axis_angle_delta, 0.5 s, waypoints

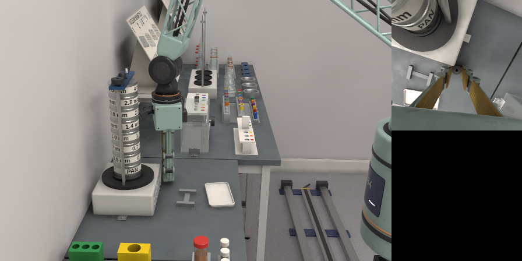R 731 -147 35, 0 0 -100, 19 -98 0, 30. Camera 594 1161 703, 3 -93 -37, -100 -4 0

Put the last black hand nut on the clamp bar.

position: -0.7 0.8 18.0; rotation: 0.01 0.00 1.00 27.9; gripper: 2.1
